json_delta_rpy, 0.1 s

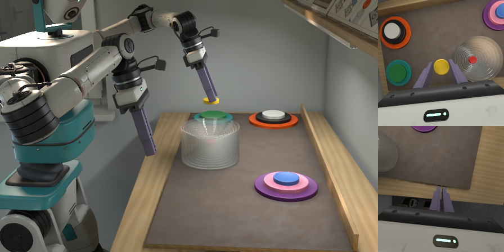R 375 -240 171, 25 0 -97, 1 -100 0, 5. L 501 235 180, 34 0 -94, -1 -100 0, 52. Base. Camera 597 -1339 603, -11 94 -32, 99 11 -2

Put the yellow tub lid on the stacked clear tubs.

{"right": {"grip": 0.06}, "left": {"position": {"x": 0.8, "y": -21.3, "z": -0.2}, "rotation": {"roll": 0.1, "pitch": 0.0, "yaw": -1.7}, "grip": 0.34}}
